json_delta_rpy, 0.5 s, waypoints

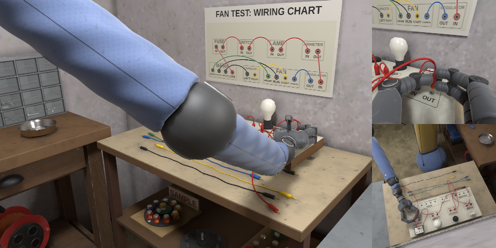R 1011 -551 84, 98 16 -9, 17 -98 6, 2, tips 0 -13 159, 15 11 160, -15 12 161. Base. Camera -93 -909 496, 75 58 -32, 60 -80 -4

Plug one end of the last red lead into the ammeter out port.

{"arm": {"position": {"x": 3.6, "y": 1.1, "z": -5.9}, "grip": 0.00, "thumb": {"thumb_x": 0.0, "thumb_y": 13.1, "thumb_z": -9.0}, "index": {"index_x": 0.0, "index_y": -10.0, "index_z": -6.0}, "middle": {"middle_x": 0.0, "middle_y": -13.0, "middle_z": -7.0}}}
